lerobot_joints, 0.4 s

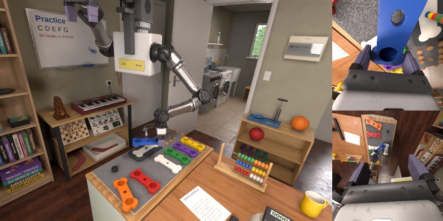R joints 124 -19 -108 21 -50 110 -138, 569 100 818, 0 0 -100, 0 -100 0, 94. L joints -12 47 -24 118 34 -83 -23, 279 325 173, 1 1 -100, -86 -51 -1, 75. Torso joints 719. Base. Camera 1116 670 763, -86 -33 -39, -38 92 6
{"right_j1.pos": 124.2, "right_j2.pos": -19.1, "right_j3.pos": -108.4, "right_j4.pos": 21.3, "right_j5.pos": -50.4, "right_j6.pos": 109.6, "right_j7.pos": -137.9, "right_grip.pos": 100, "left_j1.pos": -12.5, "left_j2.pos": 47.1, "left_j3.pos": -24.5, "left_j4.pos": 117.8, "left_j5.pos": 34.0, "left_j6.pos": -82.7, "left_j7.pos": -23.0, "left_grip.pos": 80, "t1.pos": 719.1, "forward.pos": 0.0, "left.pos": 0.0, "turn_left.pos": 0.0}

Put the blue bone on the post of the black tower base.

{"right_j1.pos": 124.2, "right_j2.pos": -19.3, "right_j3.pos": -108.5, "right_j4.pos": 20.9, "right_j5.pos": -50.5, "right_j6.pos": 109.8, "right_j7.pos": -138.1, "right_grip.pos": 100, "left_j1.pos": -20.5, "left_j2.pos": 41.9, "left_j3.pos": -20.6, "left_j4.pos": 128.0, "left_j5.pos": 27.1, "left_j6.pos": -89.5, "left_j7.pos": -3.9, "left_grip.pos": 68, "t1.pos": 718.7, "forward.pos": 0.1, "left.pos": 0.0, "turn_left.pos": 0.0}
